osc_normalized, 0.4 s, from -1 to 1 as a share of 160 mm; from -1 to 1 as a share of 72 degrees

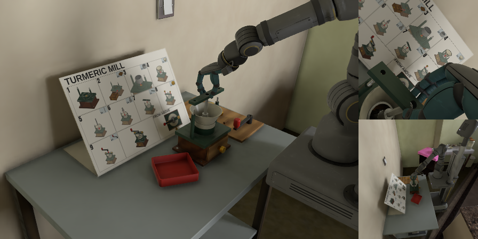R 429 147 208, 1 -2 -100, 100 1 1, 19, tips 12 24 104, 17 55 105, 3 56 105. Base. Camera -87 907 640, 55 -67 -50, -76 -65 5

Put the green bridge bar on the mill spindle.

[-0.002, 0.003, -0.114, 0.000, 0.000, 0.000, 0.89, 0.000, 0.000, 0.000, 0.000, 0.000, 0.000, 0.000, 0.000, 0.000, 0.000, 0.000, 0.000]
